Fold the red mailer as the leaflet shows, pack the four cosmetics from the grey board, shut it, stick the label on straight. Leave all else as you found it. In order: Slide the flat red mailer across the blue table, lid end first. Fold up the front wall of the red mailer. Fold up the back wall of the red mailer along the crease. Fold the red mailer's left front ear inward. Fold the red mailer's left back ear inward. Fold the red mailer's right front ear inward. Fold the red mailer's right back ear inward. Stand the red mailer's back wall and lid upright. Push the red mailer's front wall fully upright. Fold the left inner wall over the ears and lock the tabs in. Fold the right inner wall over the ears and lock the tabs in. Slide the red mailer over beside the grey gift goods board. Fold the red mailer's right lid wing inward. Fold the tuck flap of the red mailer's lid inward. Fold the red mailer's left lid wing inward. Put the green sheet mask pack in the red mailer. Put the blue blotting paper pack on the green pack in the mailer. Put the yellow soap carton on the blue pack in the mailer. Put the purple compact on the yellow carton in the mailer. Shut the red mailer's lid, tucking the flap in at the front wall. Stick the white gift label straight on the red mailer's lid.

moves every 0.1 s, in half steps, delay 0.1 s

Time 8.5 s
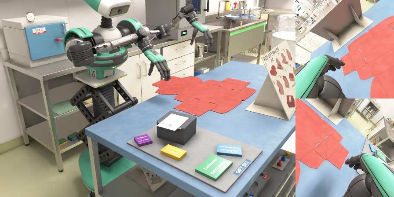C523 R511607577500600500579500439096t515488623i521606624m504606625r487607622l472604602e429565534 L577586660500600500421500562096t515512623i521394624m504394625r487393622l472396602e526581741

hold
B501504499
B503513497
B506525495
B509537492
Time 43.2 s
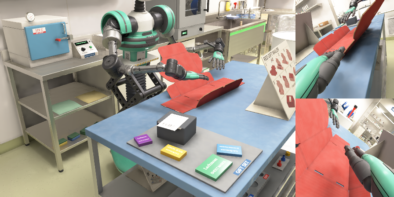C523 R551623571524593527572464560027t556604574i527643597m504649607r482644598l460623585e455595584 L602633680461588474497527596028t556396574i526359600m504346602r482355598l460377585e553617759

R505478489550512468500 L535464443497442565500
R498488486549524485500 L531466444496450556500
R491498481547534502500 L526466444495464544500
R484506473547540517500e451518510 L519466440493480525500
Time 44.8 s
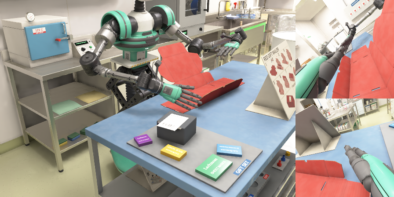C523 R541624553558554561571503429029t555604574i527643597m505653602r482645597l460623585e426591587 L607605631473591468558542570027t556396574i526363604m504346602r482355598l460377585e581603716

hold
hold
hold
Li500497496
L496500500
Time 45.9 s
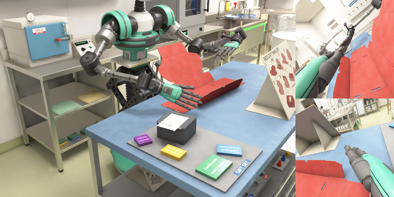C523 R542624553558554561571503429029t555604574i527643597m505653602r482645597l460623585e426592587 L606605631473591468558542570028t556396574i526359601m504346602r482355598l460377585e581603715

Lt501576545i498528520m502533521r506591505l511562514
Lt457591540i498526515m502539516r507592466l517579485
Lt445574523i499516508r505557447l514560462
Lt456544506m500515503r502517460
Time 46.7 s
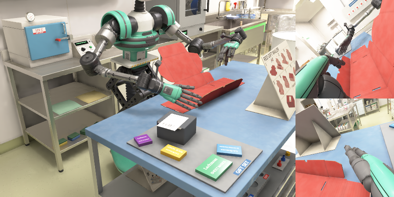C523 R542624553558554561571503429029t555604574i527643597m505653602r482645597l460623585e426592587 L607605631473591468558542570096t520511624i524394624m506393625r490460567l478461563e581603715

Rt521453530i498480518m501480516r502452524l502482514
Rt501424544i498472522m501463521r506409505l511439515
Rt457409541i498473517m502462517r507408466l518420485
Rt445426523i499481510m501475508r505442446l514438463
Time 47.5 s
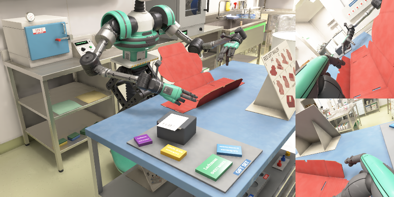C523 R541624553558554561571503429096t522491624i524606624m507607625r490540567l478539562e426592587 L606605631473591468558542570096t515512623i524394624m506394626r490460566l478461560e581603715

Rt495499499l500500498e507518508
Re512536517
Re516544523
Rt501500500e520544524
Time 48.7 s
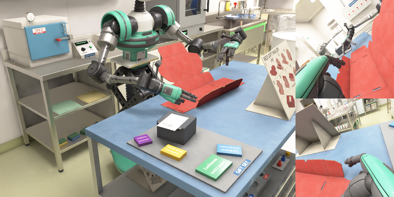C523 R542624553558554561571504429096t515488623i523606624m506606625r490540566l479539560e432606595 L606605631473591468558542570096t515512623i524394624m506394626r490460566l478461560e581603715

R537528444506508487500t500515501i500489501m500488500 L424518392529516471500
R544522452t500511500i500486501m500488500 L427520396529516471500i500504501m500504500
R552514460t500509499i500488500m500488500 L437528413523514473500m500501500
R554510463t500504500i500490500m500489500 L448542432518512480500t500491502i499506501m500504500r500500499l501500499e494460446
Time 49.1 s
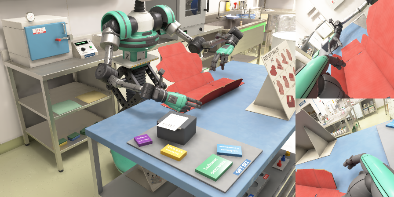C523 R548629544564547560568501427082t515500625i523597626m506597625r490540566l479539560e445607594 L595609614486598486569520569093t515506625i524399625m506398625r490460566l478461560e580596699

R554510470t500505500i500496500m500495500 L466564454513508486500t500501500i499500500m500501500r500500501l501500500e499474473
R553510476t500502500i500501500m500499500 L483580475506504492500t500493501i500504501m500505500r500500499l501500499e492500488
R548510491t500509500i500499500m500499500r500500499 L492586490502500496500t500505499i500498500m501500500r500500501l500500501
R543506507t500501500m500498500r501500500 L496580498t500498500i500502500m500503500r500500499l500500499
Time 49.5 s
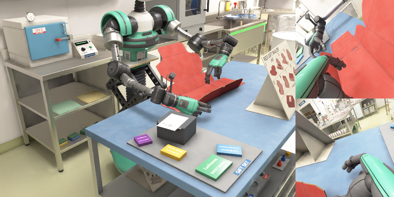C523 R560632536564547560568501427064t515508624i523586626m506587625r490540566l479539560e462602590 L586623601499600500576500565087t515503626i523402626m506401625r490460566l479461559e579591690

R537506519t500506500i500496500m500496500r500500499 L498564504t500492501i500505500m500506500r500500497l500499498
R532504530500500500500t500498500i500498500m500498500r500501500 L498548504t500484502i500508501m500509500l501500497
R508504544500494500500t500498500 L499536502t500505498i500496499m500497500r500500501l500500501
R487500558501488498500 L501536503t500509498m500494500r500500502
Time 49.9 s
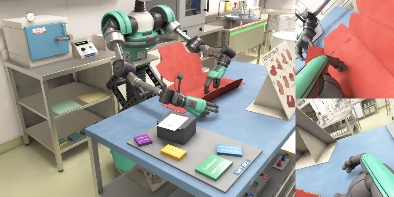C523 R569633539564547560568501427057t515512625i523584626m506584625r490540566l479539559e468602592 L585636601500600500576500565076t515498626i523407627m507406625r490460563l479461557e576595691

R483502565500482500500 Lt500510497i500492498m499492500l500500502
R494504570500476500500t500501500i500498500m500498500 L505536504t500510497m500490500r500500501
R511502571500472500500t500503500i500499500 Lt500509498i500499500m500488501
R522502572502472501500t501510499i500495499m500495499r500500498l500500498 Lm499486501
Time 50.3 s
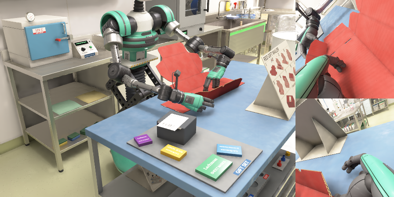C523 R566633552558548566575500434058t515511625i523584626m506584625r490541566l479539559e460607595 L584636600501600499576500565083t515503625i523401625m506408624r490460565l479461559e576595691

R523502559t502521497i500489499m500489498r500500497 Lt500505499m499486502
R518502542500500500500t502523496i499487499m500487498l501500497 Li500501500m499485502
R514504531500514500500t503526493i499485498m500485497r500500497e466518515 Lt500502499m499484502
R512502526500522500500t501513497i499490499m500493499r500500497l501501498 Lt500501500m498483502
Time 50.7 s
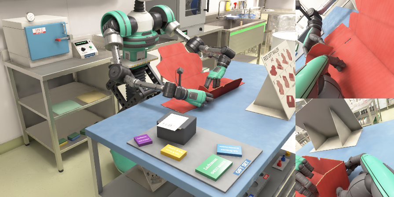C523 R569633567548548573583501445031t515528623i523575625m506574624r490541563l478539557e460610597 L585636600500600497576502565091t515509623i523399625m507406624r490460566l479461559e576596691

R514502517502524501500t501505499i500491499m500494500l501501498 Lm498482501
R516502512502524501500t500497502i500493499r500500497l500500498 L501534503507500499500t500500501m498481501
R517502506500524500500t500494503i501497500m500498501l500500498 Lt501499500
R514504502500524500500t500497502i500497500m500497500r500501497l500500498 Lm498483500
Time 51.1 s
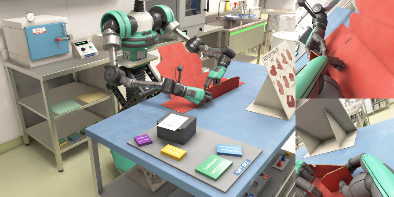C523 R571633571560548564573501431013t515538620i523567624m506566623r490541560l479540555e453613600 L585636601499600497576503565091t515508624i523401625m506403625r490460566l479461559e576595691

R512504499500520500500t500501500i500499500l500501498 Lt500499500
R509502495501516498500t501505499i500498500r500501498l500501498
R510502493501512498500t502513495i500494499m500494498r500501499 L499534502t500498501m499491500
R509502491500510500500t502517493i499491498m499492497l500501499 Lt500495501i500501500m500494500
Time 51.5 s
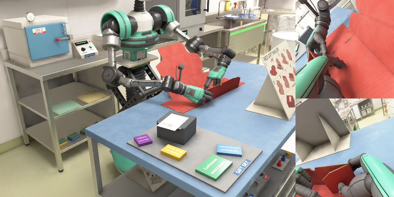C523 R574633572569547555562500422014t515536622i523565624m506564624r490541558l478541552e450615603 L585636600499600497576502565096t515509624i523401625m505393625r490460566l479461559e576595691

R509502491502510501500t502517493i499490497m499491496r499501499 Lt500489502i500504501m501504501r500500499l500500499
R506502492502510501500t500506498i499494498m499494498 Lt500482503i500507502m501511502r500500497l500500497
R506502492500506500500t500508497i499490497m500491497 Lt500476503i500510502m501515502l501500497
Rt500508498m500492498r500501499 Lr500500497
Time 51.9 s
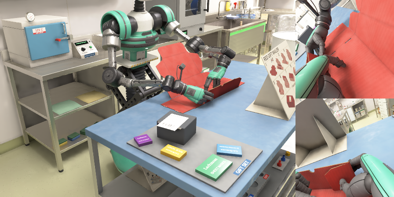C523 R575633571573547550556501417003t516543620i523562624m505560622r490542557l478542551e450616604 L585637600500600498576502565096t515509624i524401625m505390624r490460565l478461558e576595691

R503502495500496500500t499506499i500492498m500493498 Lt500474503i500511502m501516502r500500497l501499498
R499502497500492500500t499504499i500495499m500496499 Lt501474502l501499498
R495502497499486502500t500502499i500498499m500499499 Lt501477502r500500497l500500498
R494502495499480502500t500502499i499499500m500499499r500499500 Li499509501r500500497l500500498
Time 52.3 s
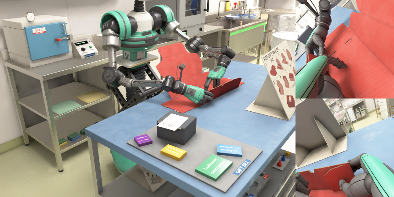C523 R575633570572547551558500419003t516542621i523561624m506559623r490543556l478542551e451616603 L585636600500600498576501565089t515503625i524404626m506395625r490460561l479460555e576595691

R493504490500476500500t500501499i499500500m500499499
R491504485502476501500t500500499i499500499m500500499 Lt500484501i499506500m500508501r500499498l500499498
R490504484502476501500t500499499i500501499m500500499 Lt500487501i500505500r500499498l500499498
R489502482500476500500m500500499 Lt500491501i500503500m500505501
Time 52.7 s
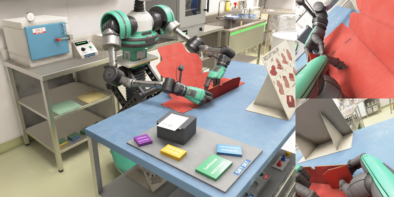C523 R573633570564547561569500427005t516542621i523563625m506561624r490542556l478542551e453613600 L585636600500600499576501565082t515499626i523406627m506398625r490460559l479460553e576595690

R479502468500478500500t499490501i500506500m500507500r500499502l500499501 Lt500494500i500501500m500504501r499499499l500499499
R472502456500482500500t499481503i501511501m500512501r500497503l501498503 Lt500498500i500499500m500502501l500499499
R480502467500490500500t499480503i501513500m500512501r500499506l501497504 Lt499500500i500498500m500501501r499498500l500499500
R496504485t499488502i501507500m500506501l501499505 Lt500501500i500497500r500499501l500500501
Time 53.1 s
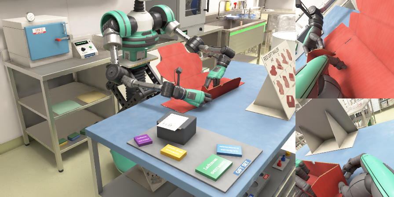C523 R567632564552547571581500441021t516533622i523570625m506568624r490541558l478541552e458609596 L585636600501600499576500565082t515499626i523406626m506398625r490459557l478459551e576595690

Rt500495501i501500500r500500503 Lt500503500m500500501r500500502l501501502
Rt500499501i500496501m500500501r500500502l500500503 Li500496499r500501503l501502503
Rr500500502 Lt500504499r500501504l501501503
Rr500500502l500500502 Lt500503500l500501503
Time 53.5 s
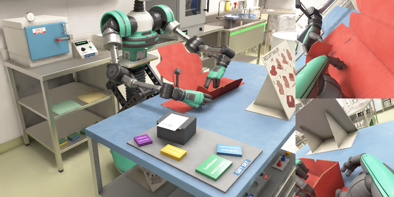C523 R566632562551547572581500442040t515520624i524575625m506574625r490540563l479539557e458609596 L584636600501600499576500565083t515500626i523403626m506399625r490458559l478459553e576595690

R505504498r500500502 Lt500502499
R508506497r500500502 Lt500503499
Lt500502499i500501500r500500501
Ll501500500
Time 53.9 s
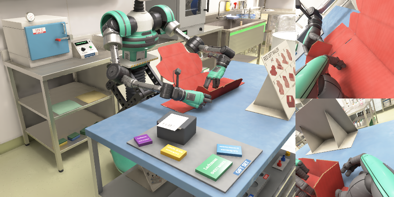C523 R566633562551547572581500442039t515520624i524574626m506574625r490540565l478539559e459609596 L584636600501600498576500565084t515500626i523402625m506399625r490459562l478460556e576595690

Lt500502500
Lt500503500i500499501
R500504496t500498500i500502500m500502500 Lt500504499i500499500l500500501
R459502490502506501500t500492500i500508500m500507500 Lr500500501
R411498483502516501500
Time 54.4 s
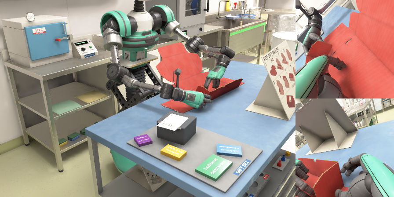C523 R566633562551547572581500442040t515519624i524574626m506575625r490540566l478539559e459609596 L584636600501600499576500565084t515500625i523402626m506399625r490459562l479460556e576595690

R385496491500520500500e366510517
R384496508500516500500 Lm500499501l501500501
R391500536500514500500 Li500499500r500501501
R396500558500512500500 Lt500504500
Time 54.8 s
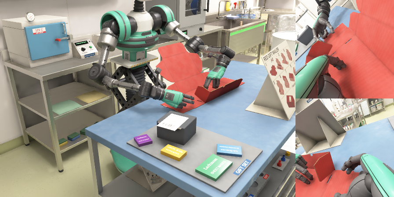C523 R544632561560547565574500432053t515512624i524581626m506581625r490540566l478539559e433610600 L584636600501600498576501565085t515501625i523402625m506399625r490459563l478460557e576595690

R403502572502510501500
R410504575502510501500
R419506579502512501500
R429508582502512501500 Lr500500501l500500501
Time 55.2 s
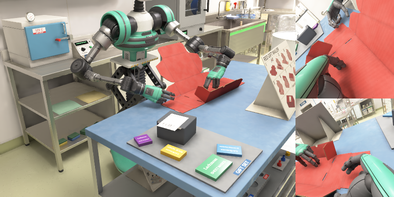C523 R520632578566548558566500425054t515512624i524581626m506581625r490540566l478539559e407606613 L584636600501600499576500565085t515500625i523401625m506399625r490460564l479460558e576595690

R450508580502512501500
R471508577500512500500
R506506569500510500500
R539504560502510501500
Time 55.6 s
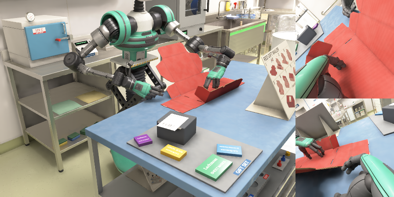C523 R511633595572548551558500419054t515512624i524581626m506581625r490540566l478539559e392600633 L584636600501600499576500565085t515500625i523401625m506399625r490460565l479460559e576595690

R554502525502514501500
R556502488500520500500
R555502468500526500500
R554502465502528501500
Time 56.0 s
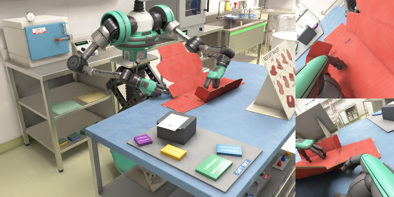C523 R521633598577547542548500412054t515512624i524581626m506581625r490540566l478539559e396605637 L584636600501600499576500565085t515500625i523401625m506399625r490460565l479460559e576595690

R555502466502526501500
R557504471499524502500
R561504482499518502500
R563504492499512502500e576536522
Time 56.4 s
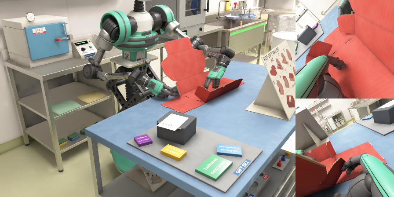C523 R533633592584547527531500405053t515512624i523580626m506581625r490540566l478539559e413621649 L584636600501600498576500565085t515500625i523401625m506399625r490460565l479460559e576595690

R563504503i501502499e552522498
R556504513499498502500t500503500i500499500m500498500e530512479
R546502510502486501500t500506500i500498500e507502446
R538502504502474501500t502515499i500494500m500494499r500500498l501500498e492494417
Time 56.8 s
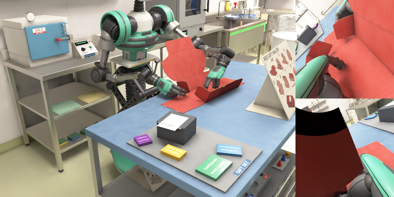C523 R544633593584547526530500404054t513511624i524581625m506580625r490540566l478539559e425626649 L584636600501600498576500565085t515500625i523401625m506399625r490460565l479460559e576595690

R525500498500472500500t504526495i499488498m500490497r500500497
R516500499500476500500t506538490i499483497m500484495l501500497
R513500500500478500500m500488496r500500497
R512498499501478498500t505527493i499488498m500491498r500500497l500500498
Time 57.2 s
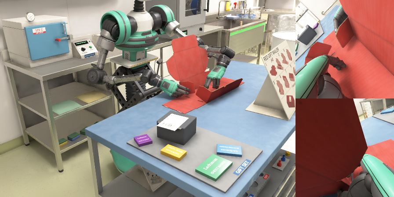C523 R548633595577548542547501412025t513528622i523569624m506567622r490540563l479539557e423624633 L585636600501600498576501565086t514502625i523401625m504399625r490460565l479460559e576595691

R512496499501474498500t504513497i500493499m500496500l500500498
R512496499500468500500t504505500m500497501r500500497l500500498
R509498500500466500500t504501501i500500501m500500502l500501498
R506498501501470498500t505502500m500500501r500501497l500501498
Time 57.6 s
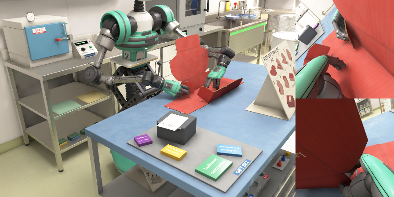C523 R548633597569548555562501422010t512536621i523561623m506562621r490540560l479540555e421617618 L585636600501600498575501566087t514503625i523401625m504399625r490460565l479460559e576595691

R503500503501474498500t504511496i500497499m500498499l500501498
R500500504500480500500t503513495i500495498m500496498r500501498l500501498
R499498502500486500500t502510497r500501498
R500498500500492500500t502508497i499496499m500495498l500501499
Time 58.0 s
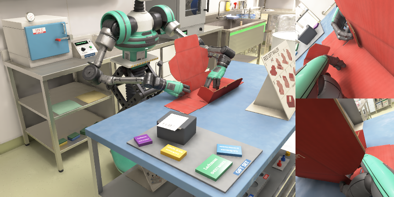C523 R548633598557547567576500435006t515539620i523560623m506561622r490541558l478541552e422613609 L585636600501600498576501566087t514503625i523401625m504399625r490460565l479460559e576595691

R498498499t501505498i499498499m500496498r499501499
R497498501t502511497i499492499m499490497r499502499
Rt502515495i499491498m499488496
Rt503518493i499490498m499486495
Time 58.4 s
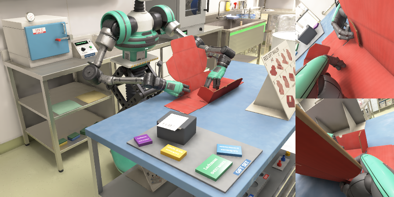C523 R547633599555547569578500438005t514540621i522559622m506562622r490542556l478542551e422613609 L585636600501600498576501566087t514503625i523401625m505399625r490460565l479460559e576595691

Rt504521490i499491496m499484493
Ri499490496m499483492
Rt504519492i500491497m500484493
Rt505517494i500493498
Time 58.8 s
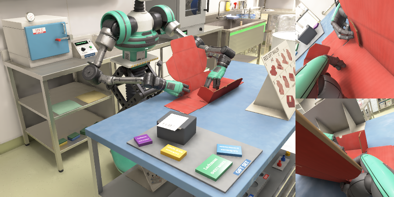C523 R547633599555547569578499438004t512540622i522557623m505561623r490543556l478542551e422613609 L585636600501600498576501565087t514503625i523401625m505399625r490460565l479460559e576595691

Rt504513496i500495499m500488495
R503502499502504501500t500505498i499498499m498496498
R503502497502510501500t499502499i499499499m498500500
R503504495501518503500t499501499i499500499m499501500
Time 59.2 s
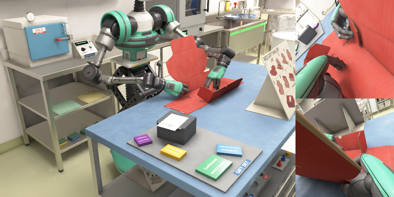C523 R547633598557547568577500436004t513539623i523556623m506560623r490543556l478542551e422613609 L585636600501600498576501565087t514503625i523401625m505399625r490460565l479460559e576595691

R503504493501526503500
R502502492500528500500t500502499i500501500m500501500
R499502493500526500500t500500499i500504501m500504500
R499504493500526500500t501493500i500510502m500508501r500498502l500499502
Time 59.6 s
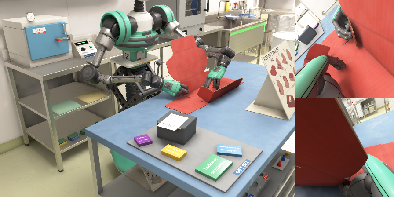C523 R547633597568547557564500423009t512535623i522557623m505562624r490543556l478542551e419614613 L585636600501600498576501566087t514503625i523401625m504399625r490460565l479460559e576595691

R499504493502526501500t502495500i501508502m500504501r500498504l501498503
R497504492501526503500t503489500i501513501m501508501r500499503l500499502
R495502491499526502500t503486501i501516500m501509501r501498504l501498503
R493502490499528502500t503485501i501512500r500499505l501498503
